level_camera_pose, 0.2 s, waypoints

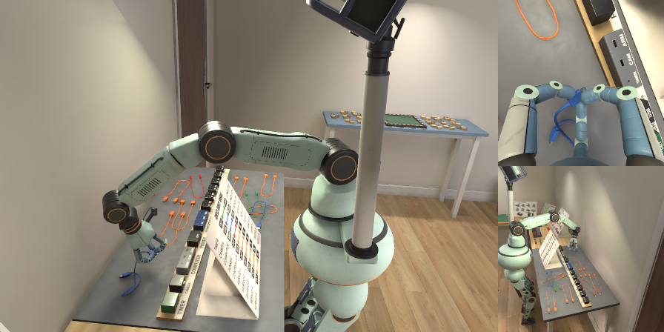R -282 785 1011, 33 89 32, 56 9 -82, 12, tips 0 -18 133, 7 4 129, -13 8 133. Base. Camera 843, 2 41 91, 100 -4 0
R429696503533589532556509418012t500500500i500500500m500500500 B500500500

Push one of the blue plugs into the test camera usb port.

R431695503537588529530518406000t500505497m505493495
